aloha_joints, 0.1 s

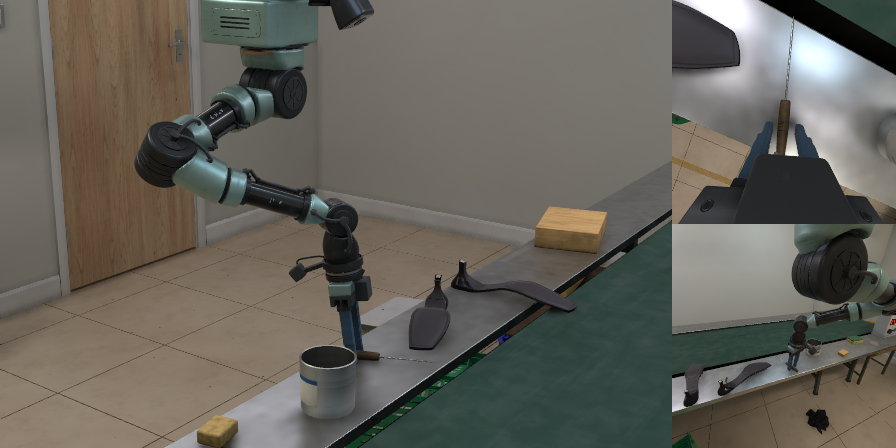R joints 90 81 -129 134 50 -64 35, 299 -76 13, 13 5 -99, 35 -94 0, 32. Torso joints 595. Camera 1156 -1328 696, -56 78 -29, 81 58 1
[1.576, 1.421, -2.247, 2.344, 0.876, -1.109, 0.609, 0.40, 0.595]

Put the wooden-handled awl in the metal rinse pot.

[1.576, 1.421, -2.247, 2.344, 0.875, -1.109, 0.609, 0.00, 0.595]
